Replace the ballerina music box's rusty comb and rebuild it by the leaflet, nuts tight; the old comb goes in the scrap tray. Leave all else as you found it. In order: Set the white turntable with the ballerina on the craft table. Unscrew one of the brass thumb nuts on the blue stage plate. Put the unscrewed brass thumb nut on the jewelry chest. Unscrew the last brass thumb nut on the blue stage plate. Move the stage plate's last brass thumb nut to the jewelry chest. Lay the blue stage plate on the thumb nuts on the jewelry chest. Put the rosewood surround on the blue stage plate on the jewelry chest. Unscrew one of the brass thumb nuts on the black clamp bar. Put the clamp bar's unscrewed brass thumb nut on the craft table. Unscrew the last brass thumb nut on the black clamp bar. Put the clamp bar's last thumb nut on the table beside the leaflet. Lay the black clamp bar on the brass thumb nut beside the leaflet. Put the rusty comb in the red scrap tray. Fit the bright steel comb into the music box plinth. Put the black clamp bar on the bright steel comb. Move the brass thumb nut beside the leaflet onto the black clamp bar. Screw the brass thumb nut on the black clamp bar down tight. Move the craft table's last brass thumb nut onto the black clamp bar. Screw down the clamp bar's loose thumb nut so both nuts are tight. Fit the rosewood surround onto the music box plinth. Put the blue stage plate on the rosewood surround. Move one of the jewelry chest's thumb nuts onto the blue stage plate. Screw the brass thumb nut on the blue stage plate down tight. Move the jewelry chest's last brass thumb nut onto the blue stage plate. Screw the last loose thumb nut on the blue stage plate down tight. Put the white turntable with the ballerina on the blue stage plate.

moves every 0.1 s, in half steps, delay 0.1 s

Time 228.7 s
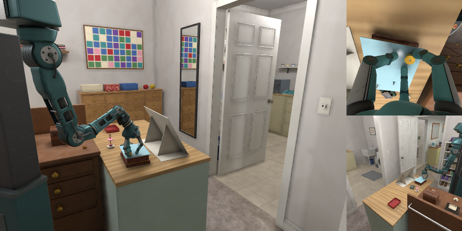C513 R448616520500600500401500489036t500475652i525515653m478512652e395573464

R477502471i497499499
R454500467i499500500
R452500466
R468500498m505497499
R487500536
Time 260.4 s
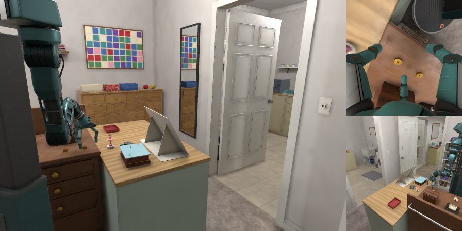C513 R378608534499600500415499447113t500434653i556532653m444532653e378573465

R608504511501530497500t500484500i514508500m485508500
R608504511501530497500
R608502511500530500500
R609502512500530500500
R609504512501530497500
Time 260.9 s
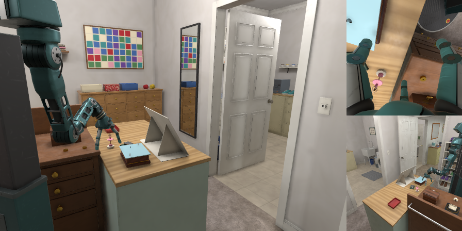C513 R407609537498600500404498473148t500416653i573542653m427542653e385573470

R606504512501530497500
R601502510501528497500
R591502508499524498500
R578502508499522498500
R566500507501518497500
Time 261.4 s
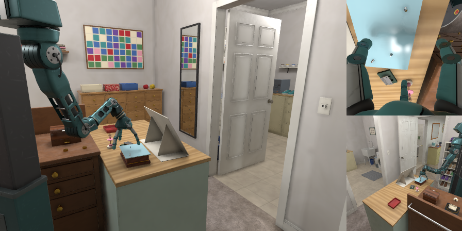C513 R434610540498600499400498498148t500416653i573542653m427542653e394569479

R552500505501514497500
R540500504499510498500
R524500504499508498500
R510500502
hold
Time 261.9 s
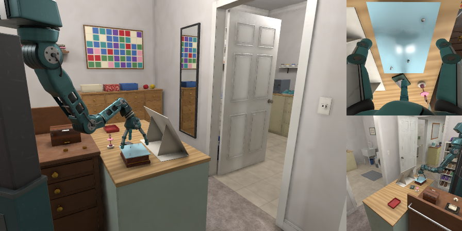C513 R445610541499600499400499509148t500416653i573542653m427542653e401565484

hold
hold
Rt500496498i504502498m497502498
Rt500488493i511506493m489506493
Rt500481487i518510488m483510488
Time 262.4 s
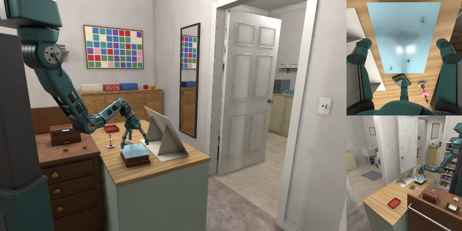C513 R445610541500600499400500509148t500414652i574543652m426543652e401565484

Rt500480485i518511486m482511486
Rt500487489
Ri507504494
hold
hold
